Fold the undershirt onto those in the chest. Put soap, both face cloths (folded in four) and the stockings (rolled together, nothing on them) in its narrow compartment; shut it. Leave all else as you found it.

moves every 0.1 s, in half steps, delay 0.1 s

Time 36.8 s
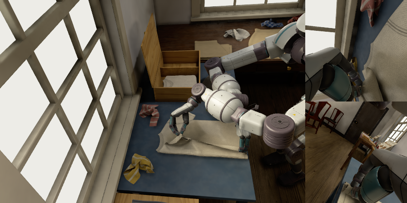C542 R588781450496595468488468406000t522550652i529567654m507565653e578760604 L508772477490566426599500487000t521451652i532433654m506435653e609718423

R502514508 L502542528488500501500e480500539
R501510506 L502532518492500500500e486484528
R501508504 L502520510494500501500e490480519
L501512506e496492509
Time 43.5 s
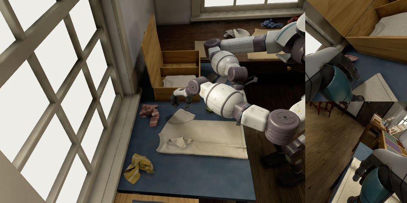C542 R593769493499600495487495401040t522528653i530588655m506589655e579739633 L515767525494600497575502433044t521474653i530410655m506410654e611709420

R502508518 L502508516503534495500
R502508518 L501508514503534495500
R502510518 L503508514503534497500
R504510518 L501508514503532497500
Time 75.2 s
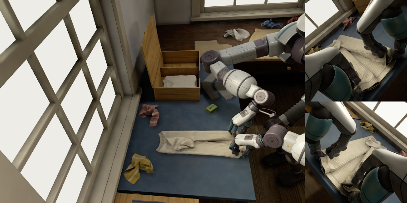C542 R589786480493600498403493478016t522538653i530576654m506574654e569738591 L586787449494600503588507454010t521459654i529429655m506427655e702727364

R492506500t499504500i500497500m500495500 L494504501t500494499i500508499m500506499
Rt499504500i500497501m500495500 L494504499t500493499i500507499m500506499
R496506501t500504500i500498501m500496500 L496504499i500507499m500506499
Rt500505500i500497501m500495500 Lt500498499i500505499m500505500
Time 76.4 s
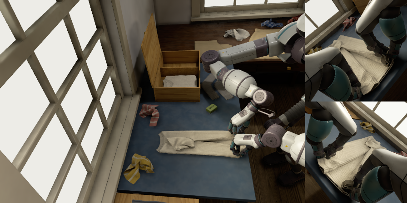C542 R588786480493600498403493478001t522545654i530567655m506566655e569738591 L585787450494600503588507454000t519456654i525436655m505437653e701727364

hold
Ri499482492
hold
Rm500488495
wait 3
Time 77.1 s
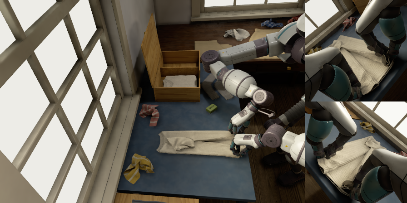C542 R588786480493600498403493478000t522544654i529565655m505565655e569737591 L585787450494600503588507454000t519456654i525436655m505438653e701727364

hold
hold
Rt503530488
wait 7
R500502502 L498498498
R498496502 L498490498
R497488503 L498482498
R494476501e496482501 L496474499
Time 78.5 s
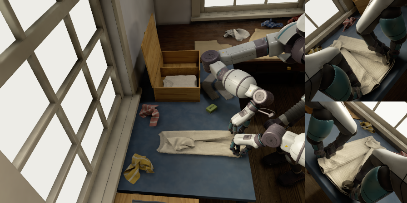C542 R588785480493600499403493478000t522545654i529565655m505565655e569737591 L585786450494600503588507454000t519456654i525436655m505438653e701727364

R494466501e494474501 L494466499
R490460502e495472503 L492460500
R486460503e495478507 L485460499
R480460504498502498500e497478513 L482460500502498498500
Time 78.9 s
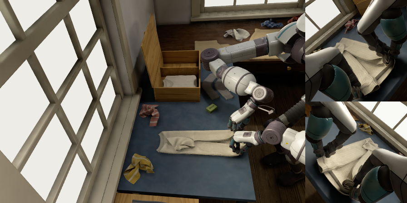C542 R587779481493600499403493478000t522545654i529565655m505563655e568733592 L584780449494600503588507454000t519456654i525436655m505438653e700726364

R477462505 L478464501503498497500
R474464504496502499500 L474464502503498497500
R472468504495502497500 L470468503503498497500e468490503
R470472505495504497500 L470468503503496497500
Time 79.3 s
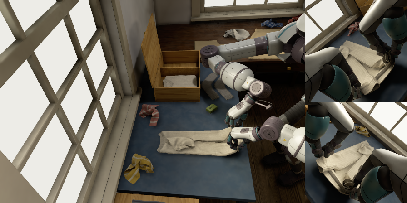C542 R583772482494600497402494479000t522545654i529565655m505563655e567729595 L580773450495600505589506455000t519456654i525436655m505438653e696725365

R473476506 L474474502503496497500
R480482504498502498500 L480484502
L489494498
R496498501
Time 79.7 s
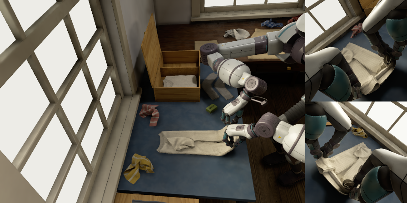C542 R578767483496600495402495481000t522545654i529565655m505563655e567727598 L574768450497600507590505457000t519456654i525436655m505438653e690723365

L500498500500500500500
hold
hold
hold
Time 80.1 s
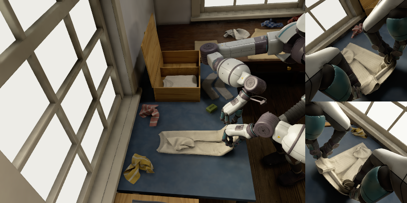C542 R577766483496600494402495482000t522545654i529565655m505563655e567727599 L574767450497600507590505457000t519456654i525436655m505438653e690723366

hold
R490488500498502498500 L490490500502498498500
R476474503 L476476501503496495500
R456458506495504497500e499476525 L458458503503496495500
R444452508493506495500e501472531 L443450502505494493500
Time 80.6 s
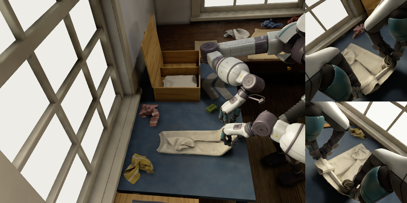C542 R573762483497600493402496483000t522545654i529565655m505563655e567725601 L570763451499600508591504459000t519456654i525436655m505438653e685723367

R435450510492508493500e503476530 L433448505505492493500
R428456510494508491500e503482530 L429454505504492491500
R425464511494508491500m502491495e504486526 L426464506502492491500
R420472510494508493500e503490524 L421472505502492491500
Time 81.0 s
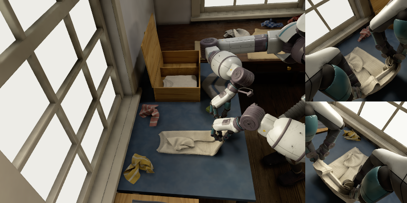C542 R561753485502599489401500488000t522545654i529565655m505563655e568722606 L558754452505599511593500463000t519456654i525436655m505438653e674721370

R418478510494508493500e503494522 L417478506502492491500
R418480510494508493500e503498514 L418480508500494492500
R418486510496506493500e503500512 L418484508501494494500
R416490510496506493500e502498508 L418488508501494494500
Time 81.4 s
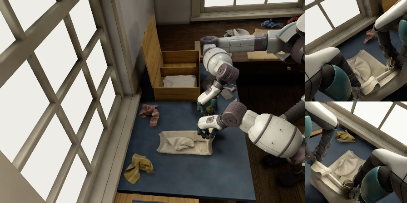C542 R543748487507599485400506494000t522545654i529565655m506563655e568720610 L540749454511599513594494468000t519456654i525436655m505438653e654719379

R416500510496506493500e501502506 L416500508500494492500
R416506510494506493500e501504506 L416506508500494492500
R418516510494506493500e501506504 L416514510500494492500
R421524511494504493500 L420524508501494494500
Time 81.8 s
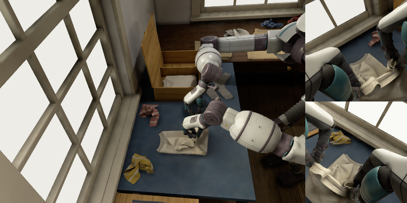C542 R529749489512598482401511497000t522545654i529565655m506563655e569720610 L525750455516598515595488471000t519456654i525436655m505438653e642718386

R422530509496504493500 L422530509501496494500
R424536509496504493500 L426536506501496494500
R428542508499502494500 L428542508499498494500e441502558
R432550509499502494500 L432550507496498493500e442502562
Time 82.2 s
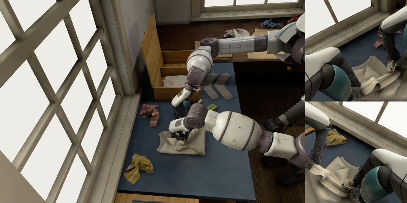C542 R513755491517596479402518499000t522545654i529565655m506563655e569723609 L510755457522596516595483473000t519456654i525436655m505438653e629719398

R440558507499500494500 L439556510497500495500e446506561
R446562506499500494500 L444562508497500495500
R456558506501500496500 L456560504497500497500m501506497
R468552503 L466552503497500497500
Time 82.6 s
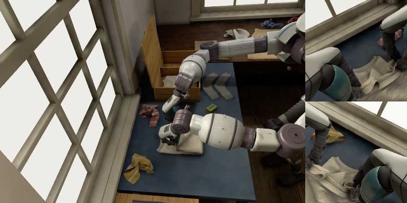C542 R501766492522595479403523499000t522545654i529565655m506563655e569727606 L498767459527595515594477474000t519456654i525436655m505438653e618720410

R480540500500500498500 L478540501
R486528501e502508498 L484528503
R492514502 L492514500498498500500
hold
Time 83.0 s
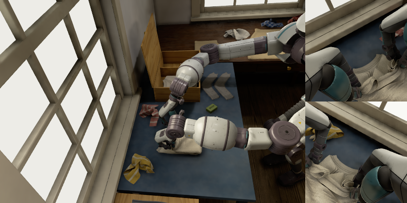C542 R497773493524595479403524499000t522545654i529565655m506563655e569731604 L494774460528595514593476474000t519456654i525436655m505438653e613723418

hold
hold
hold
hold
R496508501 L496508501500502502500
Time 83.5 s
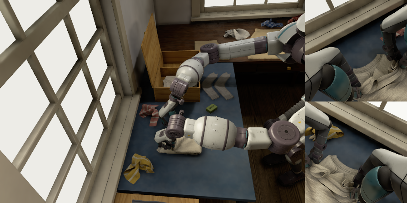C542 R497773493524595479403524499000t522545654i529565655m506563655e569731604 L494774459528595514594476475000t519456654i525436655m505438653e613723418

R492514502500500502500 L492514502
R488524503501500506500 L488524501501500504500
R484528502499500506500 L484528502501498506500
R484530502499500506500 L484532500502500508500
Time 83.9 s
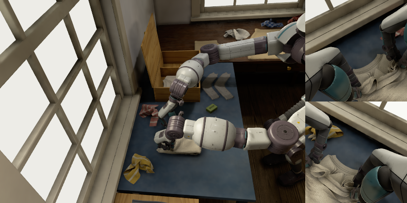C542 R496776493522595480403522499000t522545654i529565655m506563655e569732604 L492777460527595514594477474000t519456654i525436655m505438653e612725419

R486528501499500506500 L484528502501500506500
R488522503499500506500 L488522501501500506500
R492516502 L490516502
R496508501
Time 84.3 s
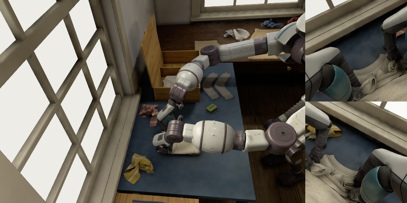C542 R493781493518596479402519499000t522545654i529565655m506563655e570735604 L489782460523596515595481474000t519456654i525436655m505438653e612728421

R500504500500500502500
L500502500
hold
hold
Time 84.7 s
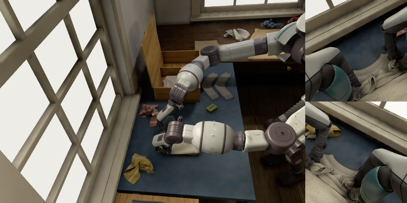C542 R492782493517596479402517499000t522545654i529565655m506563655e570735604 L488783460522596515595482474000t519456654i525436655m505438653e612729421

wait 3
R496500501500500502500t502529489 L498500498500500502500
R494502499t501520493i500491496m500498497 L494500499501500504500t504480493i504513495m501499499
R492502500501500504500t500502497i500506499m500511499 L494502499501500504500t503498498i503496499m501488501
R494502499499500504500t499489499i500515501m500519501 L492502502501500504500t502510500i503482501m501485501
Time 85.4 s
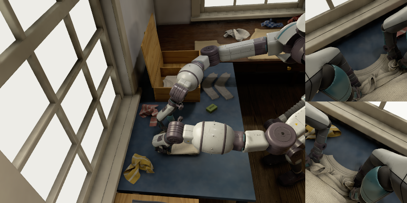C542 R491782494516596480401517499000t522545654i529565655m506564655e570735604 L488783460521597515595483474000t519456654i526436655m505437653e612729421

R492500502499500504500t499486500i500516500m500517500 L492500502501500504500t501513500i501482500m500486500
R492500502499500504500t499484501i500515500m500512500 L492498502501500504500t500515501i501481500m500487501
R492500502501500504500t500493501i500507500m500504500 L494500501501500504500t500506500i501493499m500493501
R494502501501500504500t500499500i500502500 L494502501503500503500i500499499m500496501
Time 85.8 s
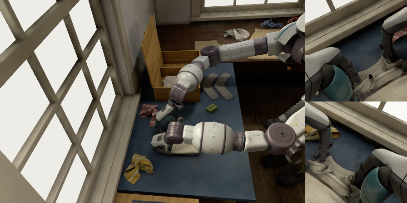C542 R490782494514597479401514499027t521534653i529582655m506582654e570736604 L486783460519597516595486474027t522466653i530418655m506421654e612730421

R494500499499500504500e499494504 L494502499503500503500t500499500
R494500499499500504500 L494500499501500504500
L496500501
hold
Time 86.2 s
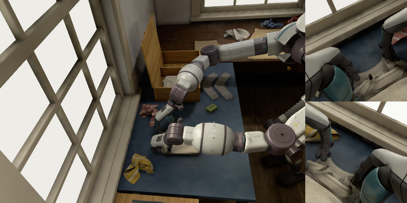C542 R488782494511597479401511499030t521532653i529584655m506583655e570735605 L485784460516597517596489473031t521468653i530416654m506417655e612731421

hold
hold
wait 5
R494502501 L494500501e497490505
R488502503500500502500 L488500501500500502500
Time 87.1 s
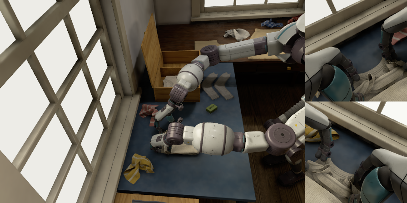C542 R488783494511597479401511499030t521532653i529584655m506583655e570735605 L485784461516597517596489473031t521468653i530416654m506417655e612731421

R482502502 L480500502501500504500
R478502503501500504500 L478504503501500504500
R472500504499500506500 L472502504501500506500
R468500505500500508500 L468500503502500508500
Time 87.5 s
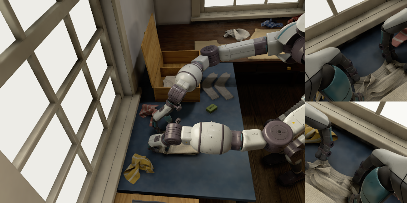C542 R484783494509597480400509499030t521532653i529584655m506583655e570735603 L481784461514597518596491473031t521468653i530416654m506417655e610730424

R468500505500500508500 L466498503502500510500
R468498503500500510500 L468496503502500510500
R472492504500500510500 L470492503502500510500
R479484505500500508500 L474484502
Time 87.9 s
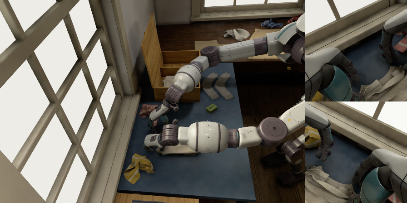C542 R478782495503598480400503499030t521532653i529584655m506583655e569735602 L474783462508598520596497473031t521468653i530416654m506417655e607730430

R487474505501498506500 L480476502497502505500
R493470504502496502500 L485470499
R497470503504496501500e496476499 L492472500497504503500
R498474502 L495474497496504501500
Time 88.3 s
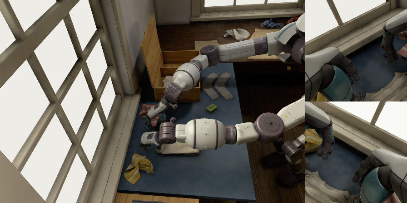C542 R475778496501598481400500497030t521532653i529584655m506583655e569733602 L470779462506598519596500472031t521468653i530416654m506417655e604727435

R500480502502498502500 L497480497
R500490502502498500500 L500486498498502500500
R498494500
hold
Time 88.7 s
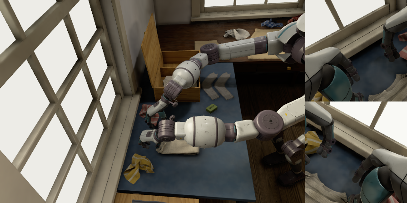C542 R475774497500598483400500496030t521532653i529584655m506583655e568730602 L470775462505598517595500470031t521468653i530416654m506417655e603724436

hold
hold
hold
R508494498502494500500t500497500i500503500m500504500 L499498496
R515488495504486499500t500493500i500506500m500507500 L500494492498500500500
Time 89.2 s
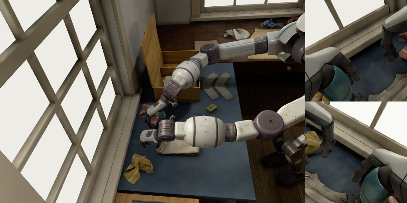C542 R475774497501598483400500496030t521532653i529584655m506583655e568730602 L470775462505598517595500470031t521468653i530416654m506417655e604724436

R522478489504478501500t500493500i500507500m500507500 L499490488496500501500
R530474487506472501500 L501488485
R535470484507466503500 L502486481496498501500
R539470483509462502500 L502484479496498501500
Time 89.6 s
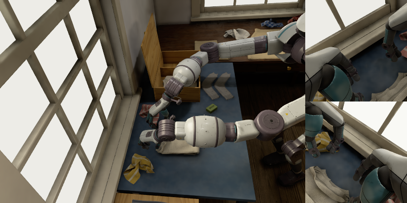C542 R480770495503599487402500479044t521526653i529591655m506591655e568728603 L469773459505599515595500470031t521468653i530416654m506417655e604723436

R539470481507462503500e498480511 L501484477494500501500
R541472481506462501500 L502484479496500501500
R537478484504460501500 L503486479496498501500
R537484484504460501500 L503486479496498501500
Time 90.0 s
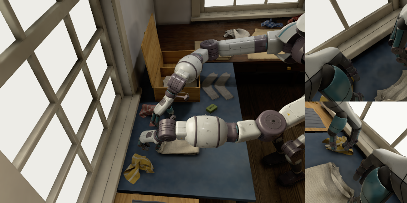C542 R489764491503600494413500451045t521525653i529591655m506591655e568725606 L470770454504599511596500471031t521468653i530416654m506417655e605721433

R535490484502460502500 L503486477494500501500
R537494484502460502500 L503486477
R537496484502460502500 L503486479496498501500
R537496484502460500500e502500498 L503486479e508486482
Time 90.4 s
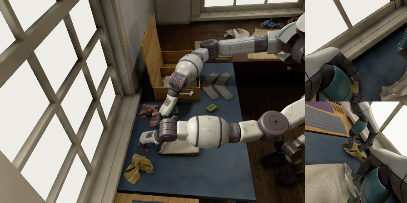C542 R497762487502600497430500429045t521525653i529591655m506591655e568725607 L470767449503600508596499471031t521468653i530416654m506417655e606720430

R537498482500460500500e500500498 L505486478497498503500
R535498484500460500500 L505486476
R535498484500460502500 L505488476496498501500
R535498484500460502500 L503488477
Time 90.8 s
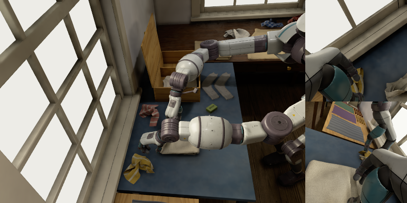C542 R504762484501600499453500412045t521525653i529591655m506591655e568726606 L471764444502600506596500473031t521468653i530416654m506417655e607718426

R535498484500460500500 L505488476
R533498484500462500500 L505488476498498500500
R533500482500462500500 L505488476
R531500483500460500500 L505488476498498500500
